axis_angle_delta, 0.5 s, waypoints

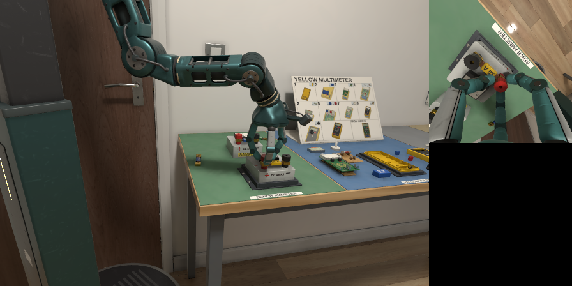R 317 -359 84, 0 -1 -100, -91 41 0, 25, tips 0 -21 152, 18 11 152, -18 10 152. Base. Camera -276 -637 352, 74 58 -34, 62 -78 3

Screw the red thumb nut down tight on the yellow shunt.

position: 0.0 0.0 0.0; rotation: 0.00 0.01 1.00 63.4; gripper: 3.1; thumb: 0.0 -0.3 0.1; index: 0.2 0.2 0.1; middle: -0.1 0.1 0.0
base: 0.0 0.0 0.0
